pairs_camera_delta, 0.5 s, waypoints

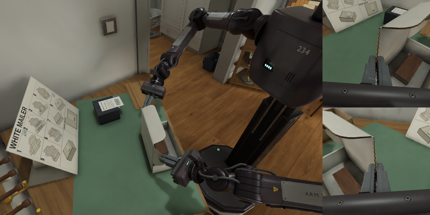R -72 2 831, -36 87 -34, -93 -30 21, 2. L 9 185 654, -77 -12 62, 57 -55 61, 3. Base. Camera 1529, 6 -71 -70

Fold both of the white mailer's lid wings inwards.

R: position x=-10 y=+18 z=-20 rotation rx=+0.4 ry=+12.0 rz=+11.4 grip=+2 | L: position x=-16 y=+4 z=-6 rotation rx=+0.5 ry=-11.5 rz=-12.2 grip=+2 | base forward=+0 left=+0 turn_left=+0.0
